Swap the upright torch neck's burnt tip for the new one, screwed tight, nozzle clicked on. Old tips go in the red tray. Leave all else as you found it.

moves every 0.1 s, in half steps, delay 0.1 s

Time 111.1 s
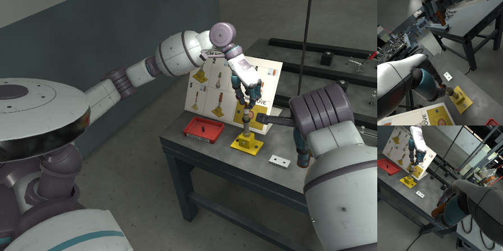C540 R550636372500600500546500589020t522537653i529580655m506575654e544620241 L527656458499600500423499564005t521460653i524423655m509446588e403638491

L497500497501406499500m500500503e458508509
L497500497501404499500m500500503e490548493
L500502497501398499500e526590473
L500502500501392499500t500498500i500502500e552584464
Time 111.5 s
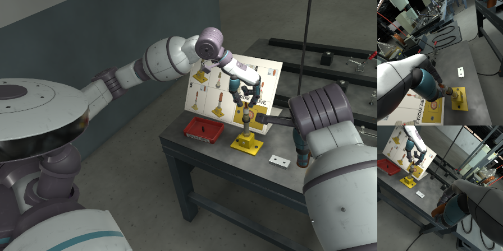C540 R550636371500600500546500589020t522537653i529580655m506575654e544621241 L526656457499600500400499503006t521461653i524423655m509446592e400646490

L501502499501388499500t500496500i500504500
L500498497503390500500i500504500
L499496496504412501500t500496500i501504500
L499498496504434501500t500497500i501505500
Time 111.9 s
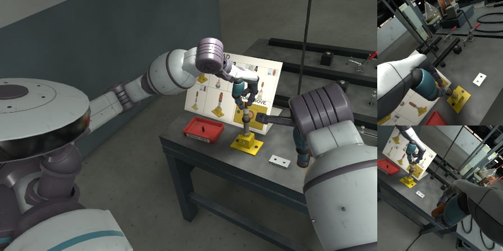C540 R550635372500600500546500589020t522537653i529580655m506575654e544620241 L526656457501600498424499435001t521457653i524426655m509446593e412652484

L500502497503446503500t500497500i500501500
L500502497503450503500t500501500i500502499e545474488
L501500496503454503500t501493498i501509497m500500498e530426509
L501498499503460503500t502487496i503516495m500501496e516398521
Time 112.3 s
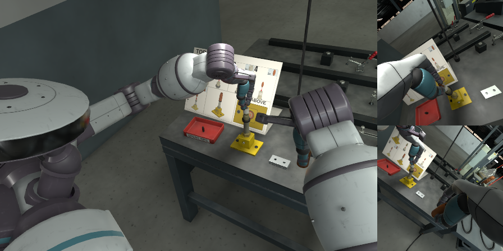C540 R550636372500600500546500589020t522537653i529580655m506575654e544620241 L526656457501600499453500412000t521456653i524427655m509446593e420647482

L500498500501476501500t502483494i503519493e502404521
L499496499500504500500m500500496e481432520
L499498501500540500500i503518493m500500496e454464525
L499498501499578501500m500500496
